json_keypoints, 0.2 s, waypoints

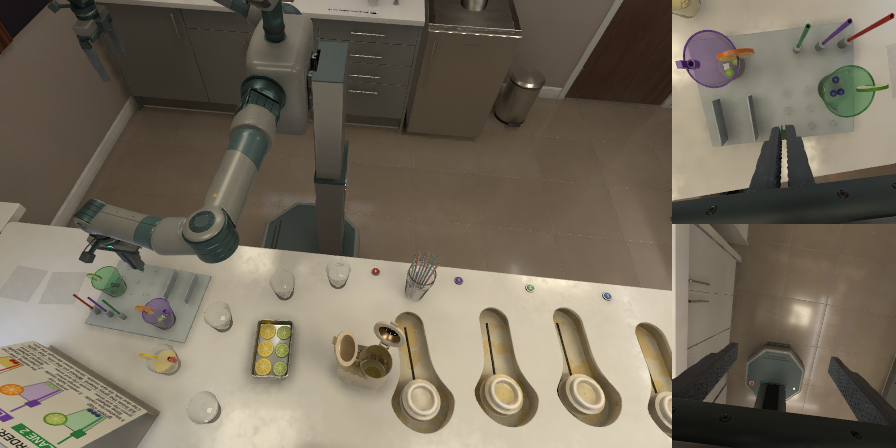R 621 2 396, 0 0 -100, 0 -100 0, 128. L 414 609 143, 1 0 -100, 100 -6 1, 8. Base. Camera -222 1100 1202, 4 -55 -83, -100 -9 1
{"right": {"points": [621.3, 2.0, 516.3, 621.1, 75.8, 396.1, 621.1, -72.2, 396.4]}, "left": {"points": [412.9, 609.7, 263.4, 427.6, 608.3, 143.5, 399.8, 609.9, 143.3]}, "base": [0.0, 0.0, 0.000]}

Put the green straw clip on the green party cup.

{"right": {"points": [621.4, 1.8, 516.1, 621.3, 75.6, 396.0, 621.3, -72.4, 396.2]}, "left": {"points": [455.1, 633.7, 265.4, 475.7, 633.6, 146.5, 450.4, 634.4, 144.8]}}
